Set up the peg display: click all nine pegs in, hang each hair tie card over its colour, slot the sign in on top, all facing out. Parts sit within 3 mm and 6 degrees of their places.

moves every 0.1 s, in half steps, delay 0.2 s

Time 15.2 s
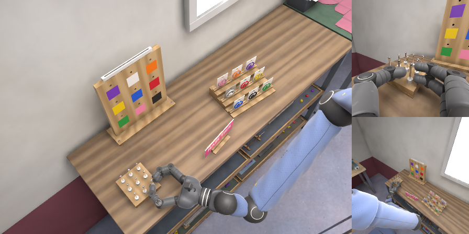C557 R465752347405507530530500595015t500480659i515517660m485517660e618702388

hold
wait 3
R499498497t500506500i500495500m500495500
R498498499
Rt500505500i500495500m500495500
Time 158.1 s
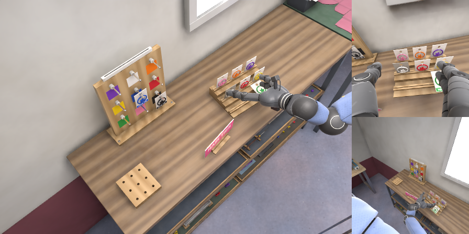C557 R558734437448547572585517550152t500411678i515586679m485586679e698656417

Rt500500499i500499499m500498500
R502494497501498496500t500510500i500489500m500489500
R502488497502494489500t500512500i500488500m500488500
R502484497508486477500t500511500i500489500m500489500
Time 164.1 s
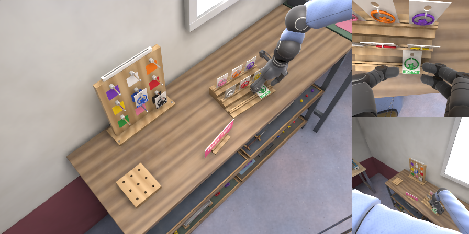C557 R577751453489598517582499557048t500464658i515535660m485535660e684617443

R499498497
hold
hold
R500506500502500501500
R499518502
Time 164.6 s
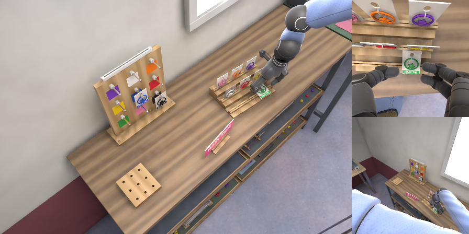C557 R577751453489598517582499557048t500464658i515535660m485535660e684617443

R498530503501498503500
R497536505
R498530506
R497518501502500501500
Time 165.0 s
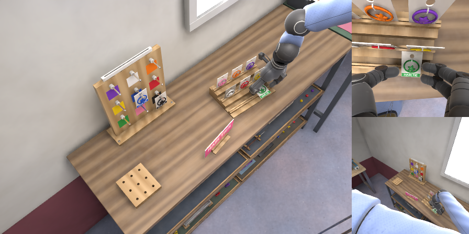C557 R577757454488598517582500558048t500464658i515535660m485535660e683620442

R498506499
R499500497
hold
hold
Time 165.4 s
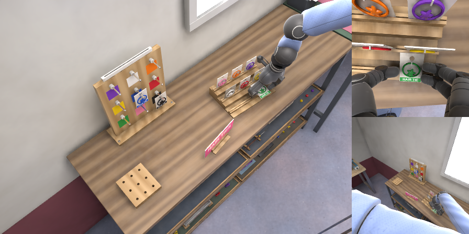C557 R576760455488598517582500558048t500464658i515535660m485535660e683621442

hold
R499498497
hold
R499500497
hold
R501498498
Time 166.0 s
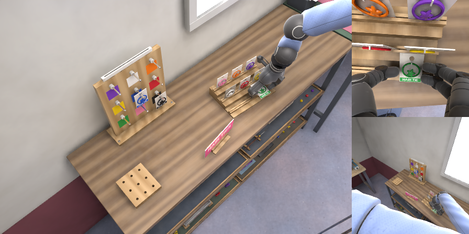C557 R576760455488598517582500558048t500464658i515535660m485535660e683621442

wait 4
Rt500504500i500495500m500495500
hold
Ri500495500
Rt500506500i500495500m500495500
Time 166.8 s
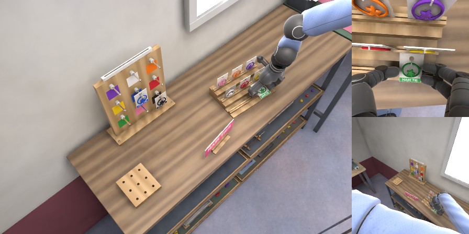C557 R576760455488598517582500558044t500466658i515532660m485532660e683621442

Ri500495500
Ri500495500m500496500
Rt500498500i500500501m500501500
R499498497t500500499i500499499m500499500
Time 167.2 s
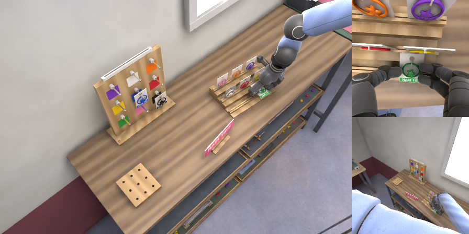C557 R576760455488598517582500558034t500471659i515527660m485528660e683621442

Rt500501499i500498499
Rt500502499m500498499
Rm500498500
R499498497
hold
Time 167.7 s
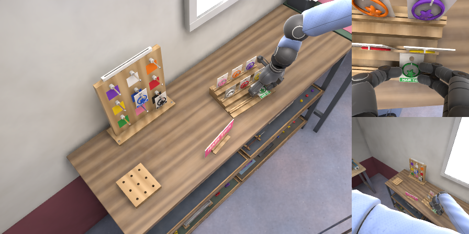C557 R576760455488598517582500558034t500471658i515527660m485527660e683621442

hold
hold
Ri500497499
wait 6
R502490497
R503484495
R503480495
R502478494
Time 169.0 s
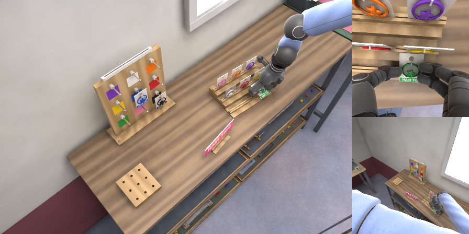C557 R576759454488598517582500558034t500470658i515527660m485527660e683621442

R502476494
R502478494
hold
hold
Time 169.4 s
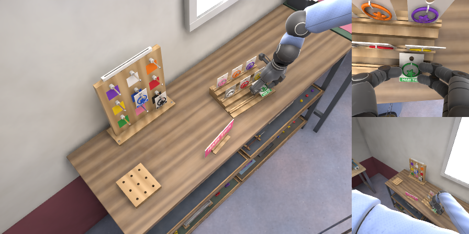C557 R577755454488598517582500558034t500470658i515527660m485527660e685619442

hold
hold
R503482492
R506464484500502500500
R508438474501506503500
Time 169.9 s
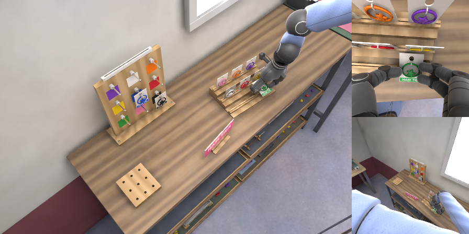C557 R577755454488598517582500558034t500470658i515527660m485527660e685618442

R504420462501514506500
R497412455504536515500
R486416452505560525500
R477426451504572534500
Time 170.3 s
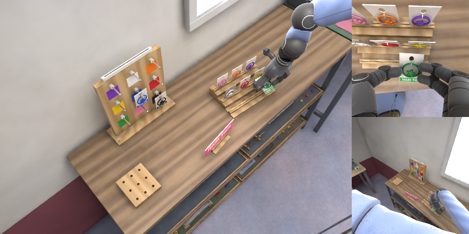C557 R578741448486597519586502551034t500470658i515527660m485527660e691611442

R469436453504576541500
R464448454502574547500
R462454455500572550500
R460460456498570554500
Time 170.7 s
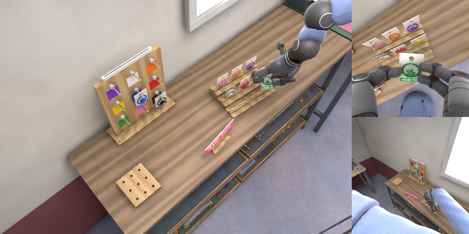C557 R573726439474591533596526503034t500470658i515527660m485527660e695608440

R459466458496566555500
R463474465495552547500
R472482474496538538500
R475486480497530534500
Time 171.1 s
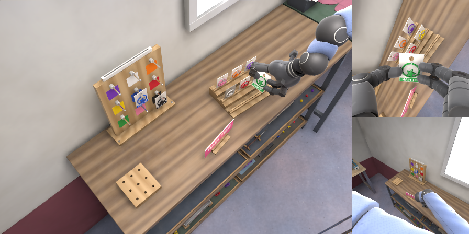C557 R564719431462580547570558459034t500470658i515527660m485527660e697612439

R477486480496528531500
R477486480496526531500
R476488482496524531500
R478490485496522531500e507564476
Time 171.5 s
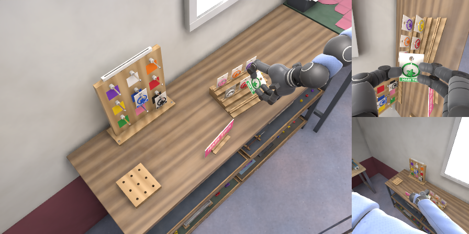C557 R559716427456572553544569443034t500470658i515527660m485527660e698617437

R478490485496522531500e506586466
R480492484496524531500e503606456
R477492484494524534500e495612451
R475492483493526539500e487610451
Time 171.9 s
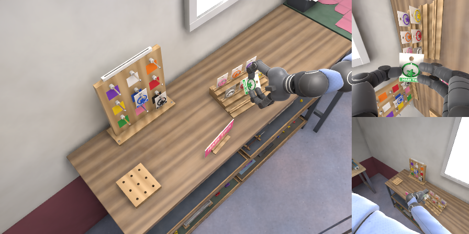C557 R555715424451566557522572434034t500470658i515527660m485527660e698628433

R473492482493526539500
R467494478490530547500
R457494471483536561500
R450494467478538572500
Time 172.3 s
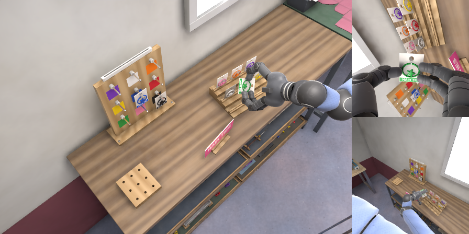C557 R549713421445557562487567427034t500470658i515527660m485527660e694655421

R447496464476538575500e460606430
R444498465473534576500
R443500466470528576500
R443500466469522575500e485578418
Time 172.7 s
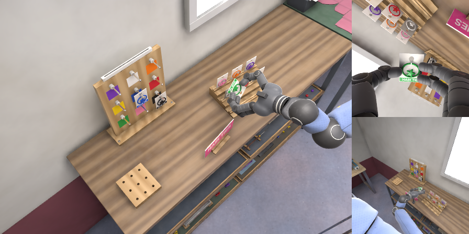C557 R540712416439541568445540427034t500470658i515527660m485527660e688673410

R443500466466520576500e497584390
R444504465463516576500e488572403
R441504465460514577500e471554432
R439508469459510576500e460544452
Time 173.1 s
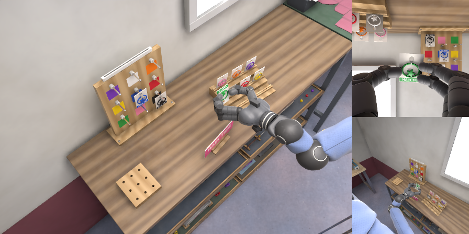C557 R526712409435522573424478439034t500470658i515527660m485527660e681695386

R440508471456508576500e457538457
R438510470454504575500e455538455
R438512470454502572500i500498500m500498499e454536454
R438514470449502572500e452534453
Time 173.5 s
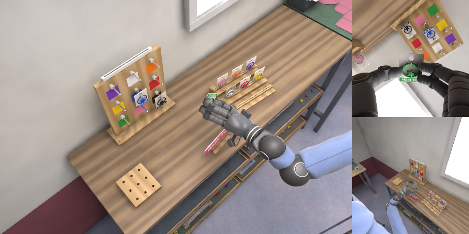C557 R513714403433508574448425460034t500470658i515527660m485527660e671705375

R438514470447500568500e449532454
R435516471444500566500e449530451
R433518474442498565500e450528449
R432520476439498565500e446526447
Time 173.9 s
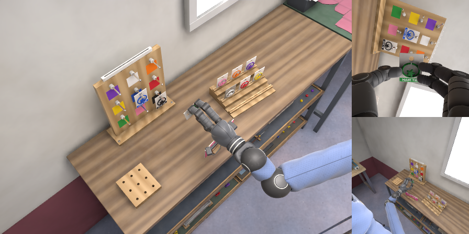C557 R500717397432501573493400495034t500470658i515527660m485527660e660712363

R433524474440498564500e446526447
R432524476440500564500e444522443
R430528479440500564500e441520441
R429532481440498564500e439518440
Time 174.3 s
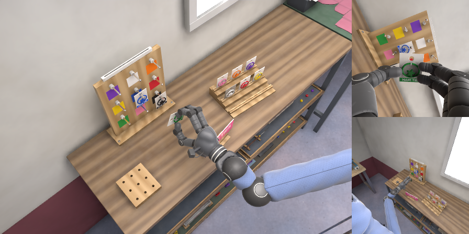C557 R485722392432500573539415536034t500470658i515527660m485527660e647718351

R426538481440498564500e438516439
R427538487443498560500e435512439
R429540491449498555500e435506446
R432544497459500543500e434502458
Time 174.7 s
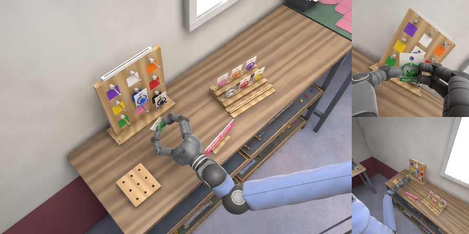C557 R469729389432500573568464563034t500470658i515526660m485527660e634721337

R432548505476500525500e429498474
R436548512488498511500e432496490
R449544519e443494503
R464534517e458494505
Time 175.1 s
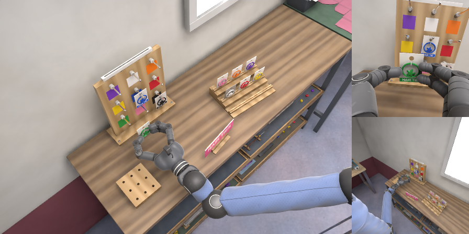C557 R454739389432500573573499568034t500470658i515526660m485527660e619721330

R479520513e471496507
R490510508
hold
hold
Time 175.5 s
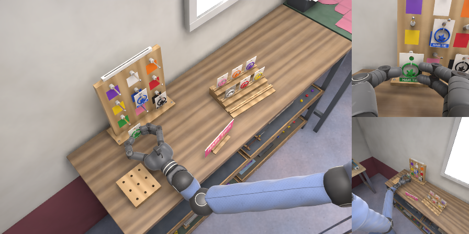C557 R447746393432500573573501568034t500470658i515526660m485527660e612720331

hold
hold
hold
hold
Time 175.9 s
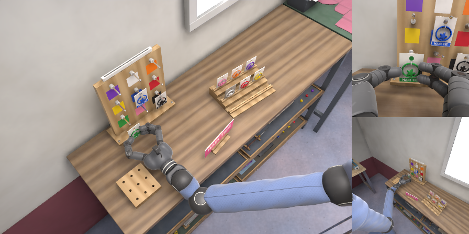C557 R447747393431501573573500569034t500470658i515526660m485527660e612720331

hold
R496494502502502501500
R491490506502504501500
R486492510
R485494512
R486496514
R486498514
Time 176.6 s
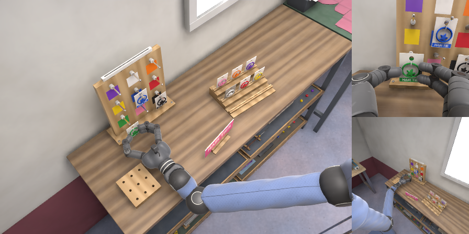C557 R445746395433500574574500567034t500470658i515526660m485527660e609720331

R484498516
R484496516
R484496516
R487498513
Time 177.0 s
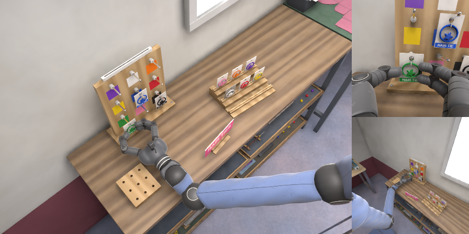C557 R442746399433500574574500567034t500470658i515526660m485527660e605719333

R492500509
R496500502
hold
hold
